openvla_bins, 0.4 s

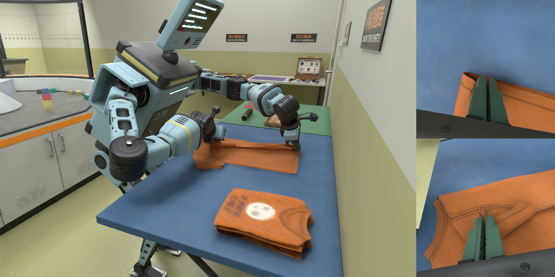R 37 3 1102, 30 29 91, 93 11 -34, 4. L 365 35 1062, 40 71 58, -31 70 -65, 2. Base. Camera 439, 0 -94 -35

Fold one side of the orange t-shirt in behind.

136 104 142 119 127 131 14 131 117 134 120 130 130 13 128 128 128
